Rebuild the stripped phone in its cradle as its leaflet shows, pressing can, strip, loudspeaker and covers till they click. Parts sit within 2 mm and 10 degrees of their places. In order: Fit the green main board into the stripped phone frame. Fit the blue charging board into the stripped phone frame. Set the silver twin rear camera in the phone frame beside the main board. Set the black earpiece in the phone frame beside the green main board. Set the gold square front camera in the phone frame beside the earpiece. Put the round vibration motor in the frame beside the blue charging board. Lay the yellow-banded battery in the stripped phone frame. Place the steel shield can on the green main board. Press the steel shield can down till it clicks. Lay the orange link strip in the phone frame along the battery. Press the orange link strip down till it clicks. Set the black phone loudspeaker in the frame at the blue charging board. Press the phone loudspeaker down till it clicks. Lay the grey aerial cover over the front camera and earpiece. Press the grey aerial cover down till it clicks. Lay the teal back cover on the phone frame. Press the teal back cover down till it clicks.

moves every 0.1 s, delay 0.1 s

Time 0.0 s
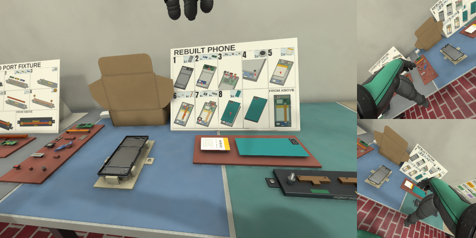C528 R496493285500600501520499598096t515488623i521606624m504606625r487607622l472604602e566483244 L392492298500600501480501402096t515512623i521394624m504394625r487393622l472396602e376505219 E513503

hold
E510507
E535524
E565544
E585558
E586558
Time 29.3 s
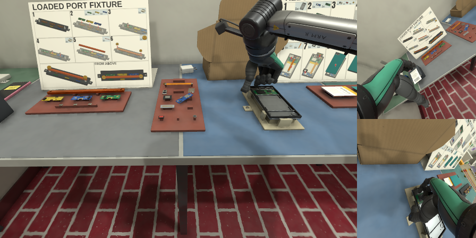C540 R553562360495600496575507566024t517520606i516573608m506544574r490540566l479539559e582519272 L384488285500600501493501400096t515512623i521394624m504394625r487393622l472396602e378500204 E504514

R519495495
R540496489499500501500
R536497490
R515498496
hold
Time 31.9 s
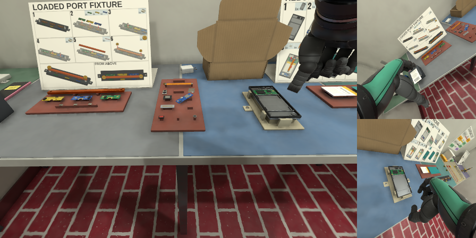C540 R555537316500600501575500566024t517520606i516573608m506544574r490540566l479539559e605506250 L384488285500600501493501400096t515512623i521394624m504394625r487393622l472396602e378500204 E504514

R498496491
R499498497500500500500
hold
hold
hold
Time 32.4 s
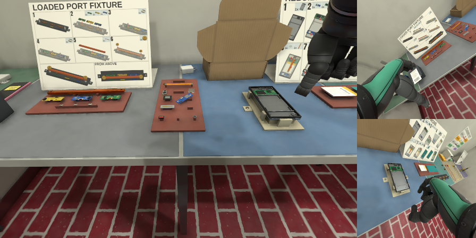C540 R554536312500600501575499566024t517520606i516573608m506544574r490540566l479539559e605506249 L384488285500600501493501400096t515512623i521394624m504394625r487393622l472396602e378500204 E504514

hold
R499500500
hold
R499500500
hold
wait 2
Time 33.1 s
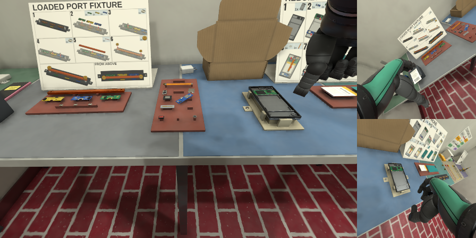C540 R554536312500600501575499566024t517520606i516573608m506544574r490540566l479539559e605506250 L384488285500600501493501400096t515512623i521394624m504394625r487393622l472396602e378500204 E504514

R500500500 L500500500
hold
R500501500e500496498 L500501500e497499498
Re500492497 Le495497497
Re500490496 Le495496496
Re500490496 Le494497497
Re500488496 Le493496496
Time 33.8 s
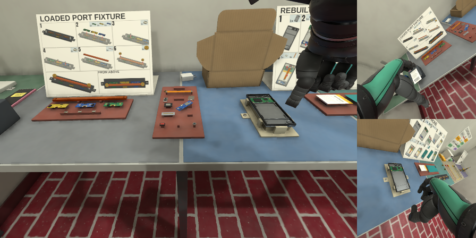C538 R554542315500600501575499566024t517520606i516573608m506544574r490540566l479539559e605508251 L384493287500600501493501400096t515512623i521394624m504394625r487393622l472396602e376505205 E504514

R500501500e500485495 L500501501e493495495
Re499484495 Le493495495
Re499484495 Le493495495
R500501500e499483495 L501500500e493493494
Re498482495 Le494490492
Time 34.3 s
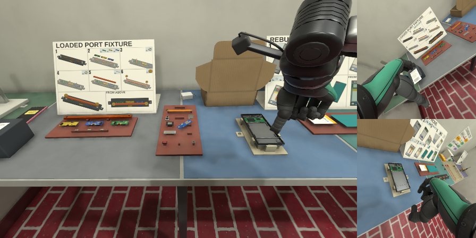C534 R555556322500600500575499566024t517520606i516573608m506544574r490540566l479539559e605514255 L384508295500600501493501400096t515512623i521394624m504394625r487393622l472396602e373516210 E504514

Re498481495 Le496486489
Re498481496 Le498484486
R501501499e498483496 Le499482486
Re497484497 L500500500e499481486
Re497482497 Le499479485
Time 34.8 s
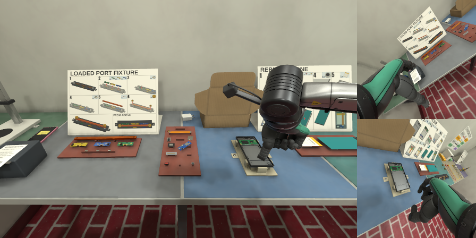C530 R556572330500600500575500566024t517520606i516573608m506544574r490540566l479539559e605520261 L385524303500600500493500400096t515512623i521394624m504394625r487393622l472396602e372525212 E504514

Re496481497 L500500499e500477484
R500499499e496482498 Le500477485
Re496483498 L500500499e500478487
Re495483498 Le500478488
Re495484499 L500499500e500479490
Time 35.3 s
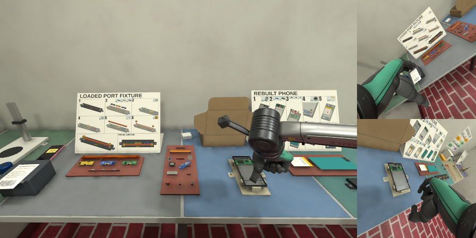C526 R556588337500600500575500566024t517520606i516573608m506544574r490540566l479539559e603526267 L385540311500600500493500400096t515512623i521394624m504394625r487393622l472396602e372529212 E504514

R500499500e496486499 Le500482492
Re497490499 Le499486494
hold
R500498500e498493499 L500499499e500491496
Re499494499 L500499499e500493497
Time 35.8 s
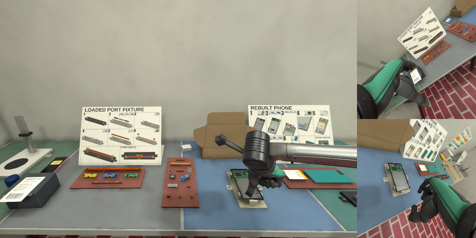C523 R556598342500600500575500566024t517520606i516573608m506544574r490540566l479539559e601529272 L386550315500600500493500400096t515512623i521394624m504394625r487393622l472396602e372530213 E504514

Le500494498
R501500499
hold
L501499500
hold
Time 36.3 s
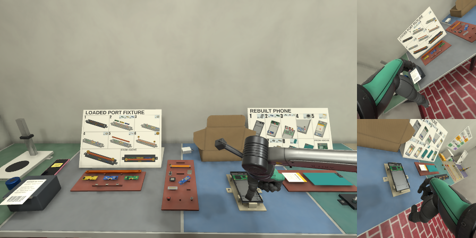C523 R557600343500600500575500566024t517520606i516573608m506544574r490540566l479539559e601530272 L386551316500600500493500400096t515512623i521394624m504394625r487393622l472396602e372530213 E504514

hold
E500503
E497522
E493552
E489582
E487599
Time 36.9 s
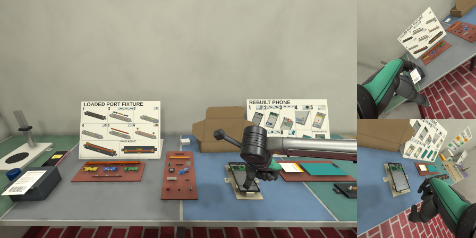C528 R555598344500600500575500567024t517520606i516573608m506544574r490540566l479539559e600528273 L385549315500600501494501400096t515512623i521394624m504394625r487393622l472396602e372528212 E503519

E488596
E491572
hold
hold
hold
